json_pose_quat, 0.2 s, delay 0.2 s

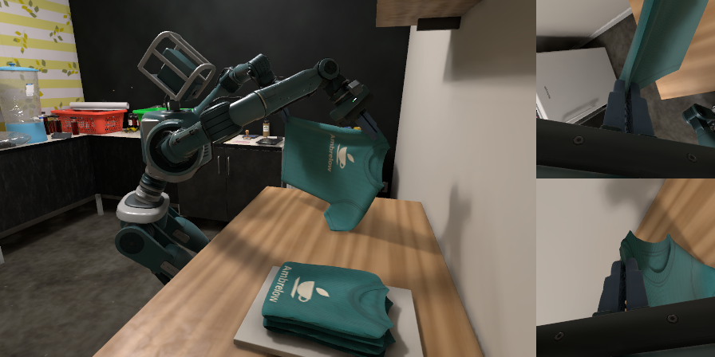R 601 -465 1094, 64 -22 -74, -76 -35 -55, 4. L 433 -115 1101, 50 23 -83, -76 -35 -55, 4. Base. Camera 196 -1256 1223, 14 95 -29, 99 -15 0
{"right": {"position": [0.601, -0.465, 1.094], "rotation": [0.110, -0.746, 0.560, -0.343], "gripper": 0.004}, "left": {"position": [0.433, -0.115, 1.101], "rotation": [0.243, -0.807, 0.515, -0.156], "gripper": 0.004}, "base": [0.000, 0.000, 0.000]}

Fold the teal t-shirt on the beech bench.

{"right": {"position": [0.566, -0.482, 1.130], "rotation": [0.117, -0.685, 0.615, -0.374], "gripper": 0.000}, "left": {"position": [0.452, -0.113, 1.136], "rotation": [0.267, -0.751, 0.570, -0.201], "gripper": 0.001}}
